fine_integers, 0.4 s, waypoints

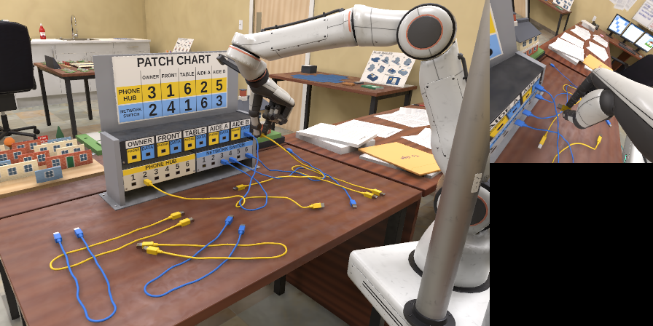R 567 293 188, 18 7 -98, 43 -91 1, 0, tips 22 50 176, 23 79 178, 9 64 89, -14 61 79, -31 60 72. Base. Camera -505 655 508, 90 -26 -36, -27 -96 2
56703,29284,18762,-30198,-6756,-2948,0,2216,5040,17649,2282,7893,17836,933,6377,8876,-1410,6147,7901,-3140,5985,7191,0,0,0

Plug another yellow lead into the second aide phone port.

57948,30077,17630,-30202,-6513,-2950,0,2765,8241,16349,2882,4693,16336,929,6372,8882,-1423,6156,7864,-3079,5977,7187,-5,-6,-1
